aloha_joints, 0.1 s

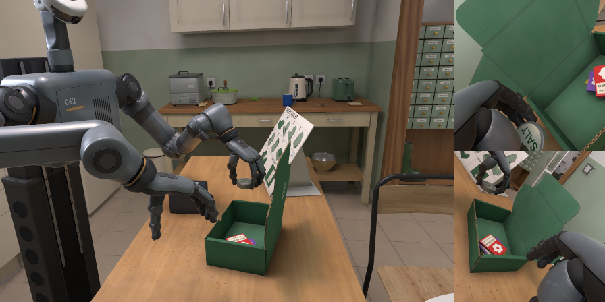R joints 29 87 -31 125 94 -43 -10, 529 -214 190, 8 11 -99, 62 78 13, 94, tips 17 -9 123, 29 101 125, 6 102 125, -18 102 121. L joints 17 31 -25 123 19 -89 34, 544 154 131, -1 0 -100, -99 14 1, 47, tips 17 -13 124, 26 -74 125, 6 -80 125, -15 -71 121. Torso joints 654. Base. Camera 834 -729 522, -35 89 -30, 93 36 -3
[0.301, 0.544, -0.444, 2.145, 0.331, -1.545, 0.598, 0.49, 0.017, -0.013, 0.124, 0.026, -0.074, 0.125, 0.006, -0.080, 0.125, -0.015, -0.071, 0.121, 0.506, 1.518, -0.548, 2.185, 1.649, -0.754, -0.171, 0.98, 0.017, -0.009, 0.123, 0.029, 0.101, 0.125, 0.006, 0.102, 0.125, -0.018, 0.102, 0.121, 0.654, 0.000, 0.000, 0.000]

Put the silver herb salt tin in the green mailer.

[0.421, 0.464, -0.535, 2.020, 0.291, -1.534, 0.639, 0.34, 0.018, -0.025, 0.123, 0.025, -0.067, 0.124, 0.006, -0.075, 0.124, -0.015, -0.071, 0.121, 0.504, 1.518, -0.547, 2.185, 1.651, -0.753, -0.173, 0.98, 0.017, -0.009, 0.123, 0.029, 0.101, 0.125, 0.006, 0.102, 0.125, -0.018, 0.102, 0.121, 0.654, 0.000, 0.000, 0.000]
